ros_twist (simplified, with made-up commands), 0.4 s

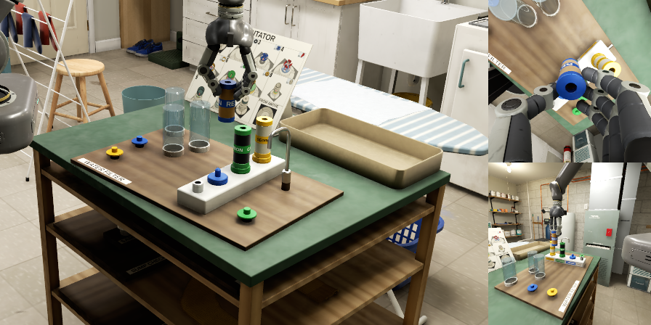R 607 187 250, 1 2 -100, 98 -18 0, 28, tips 0 -26 176, 30 26 178, 0 26 178, -30 24 177. Base. Camera 280 -1326 754, 22 88 -41, 97 -22 5

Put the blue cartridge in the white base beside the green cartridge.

twist: {linear: {x: -0.067, y: -0.197, z: 0.058}, angular: {x: 0.02, y: -0.01, z: -0.11}}
gripper: {position: 0.012}
thumb: {thumb_x: 0.000, thumb_y: 0.020, thumb_z: -0.005}
index: {index_x: 0.000, index_y: -0.009, index_z: -0.002}
middle: {middle_x: 0.000, middle_y: -0.010, middle_z: -0.002}
ring: {ring_x: 0.000, ring_y: -0.010, ring_z: -0.001}
cmd_vel: {linear: {x: 0.000, y: 0.000}, angular: {z: 0.000}}
